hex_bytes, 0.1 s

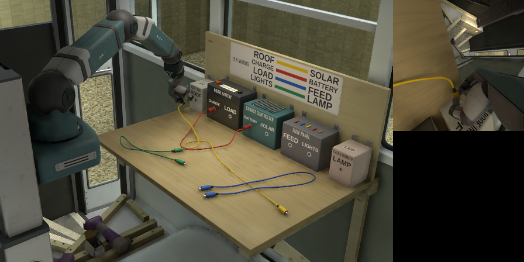R -22 760 1814, 68 74 3, -60 53 61, 3, tips 19 33 107, 18 56 109, 7 45 63. Base. Camera 806, 0 44 90, 100 -1 0

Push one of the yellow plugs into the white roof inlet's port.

800800800800800800FE77FF7D38147FE82081A80080C7F3800800800
